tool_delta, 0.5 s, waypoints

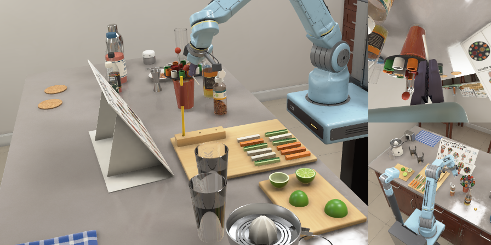R -14 527 1499, -26 91 34, -55 15 -82, 2. Base. Camera 714, -3 43 90, 100 8 0

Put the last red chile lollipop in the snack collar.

R441455472516455541498 B500500500
